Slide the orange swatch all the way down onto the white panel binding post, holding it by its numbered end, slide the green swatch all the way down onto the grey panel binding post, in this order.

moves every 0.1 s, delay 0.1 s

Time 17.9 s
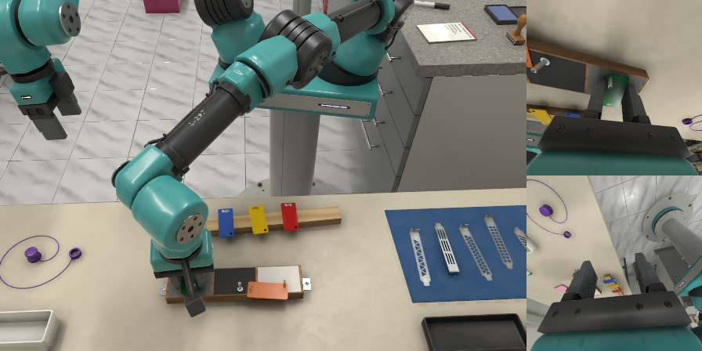C547 R406633402512599499505500600061 L466675346498600507401499485029

hold
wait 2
L501497500
L501491500
L501482501
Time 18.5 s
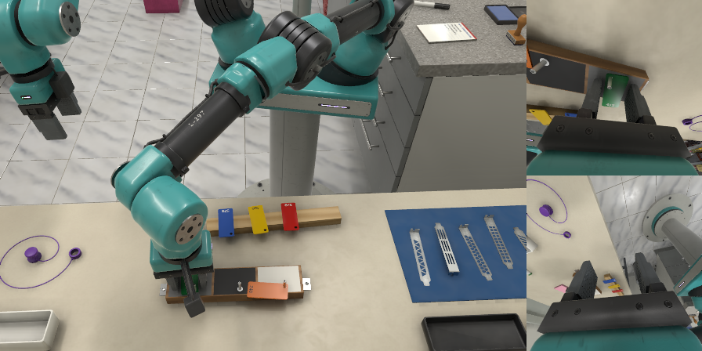C547 R406633402512599499505500600061 L466675346498600507401500485039

L501475504500500500511
R500500500 L505467510
L510463516500500500515
L514465521
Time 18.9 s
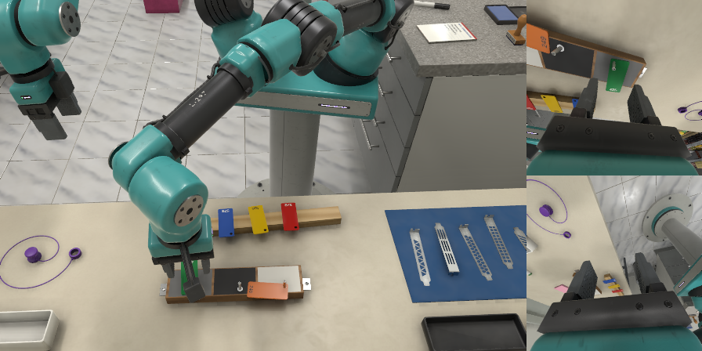C547 R406633402512599499505500600061 L467665348498600507401499485050

L515470524
L513478521
L511484518
L508490512
